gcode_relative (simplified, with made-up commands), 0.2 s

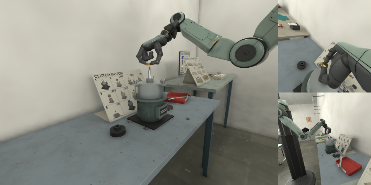R 201 611 309, -27 4 -96, -18 98 10, 9, tips 22 36 128, 24 75 131, 8 54 76, -14 52 67. Base. Camera -434 366 337, 88 42 -24, 42 -91 -4

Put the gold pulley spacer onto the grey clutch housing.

G91 G1 X20.9 Y4.5 Z2.6 A0.0 B0.0 C0.0 S5.7
M100 (thumb) 0.0 0.9 -0.8
M100 (middle) 0.0 -1.0 2.0
M100 (ring) 0.0 0.0 2.0
